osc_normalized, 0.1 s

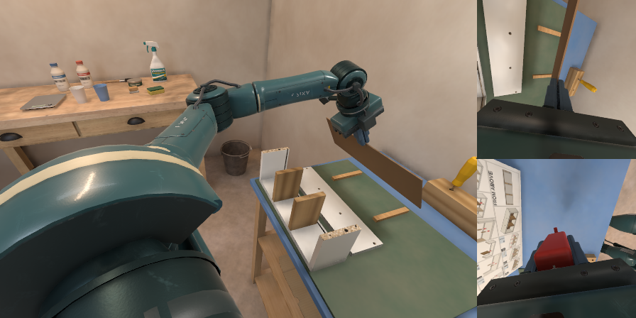R 463 -299 1014, 0 1 -100, -100 0 0, 42. L 642 325 1052, 54 -14 -83, 80 -22 56, 2. Base. Head 58 36. Camera 77 74 1356, 43 69 -58, 84 -54 0

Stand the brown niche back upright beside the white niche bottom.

[0.000, 0.000, 0.000, 0.000, 0.000, 0.000, 0.42, -0.137, 0.031, 0.081, 0.039, 0.137, -0.005, 0.99, 0.000, 0.000, 0.000, 0.000, 0.000]
